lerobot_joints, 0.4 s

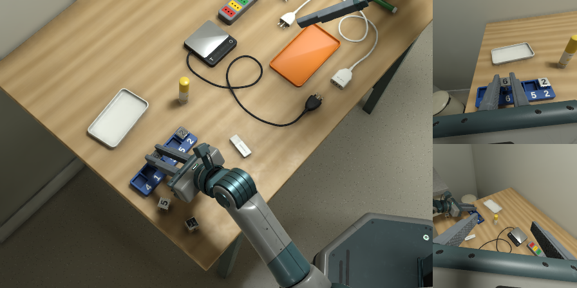R joints 62 66 -20 141 -110 94 48, 545 -339 374, 82 14 -56, 18 -98 3, 128. L joints 43 3 -38 84 -160 59 11, 810 -79 56, 71 -45 -54, -53 -85 1, 24. Torso joints 759. Camera 690 512 1409, -1 -43 -90, -99 -11 6
{"right_j1.pos": 62.1, "right_j2.pos": 66.2, "right_j3.pos": -20.3, "right_j4.pos": 141.4, "right_j5.pos": -110.4, "right_j6.pos": 94.2, "right_j7.pos": 48.1, "right_grip.pos": 100, "left_j1.pos": 42.8, "left_j2.pos": 2.7, "left_j3.pos": -38.0, "left_j4.pos": 84.2, "left_j5.pos": -160.1, "left_j6.pos": 59.4, "left_j7.pos": 10.9, "left_grip.pos": 18, "t1.pos": 758.9}

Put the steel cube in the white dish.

{"right_j1.pos": 62.0, "right_j2.pos": 66.2, "right_j3.pos": -20.3, "right_j4.pos": 141.4, "right_j5.pos": -110.5, "right_j6.pos": 94.1, "right_j7.pos": 48.1, "right_grip.pos": 100, "left_j1.pos": 52.4, "left_j2.pos": -4.9, "left_j3.pos": -38.9, "left_j4.pos": 66.9, "left_j5.pos": -159.3, "left_j6.pos": 54.4, "left_j7.pos": 10.0, "left_grip.pos": 0, "t1.pos": 759.1}
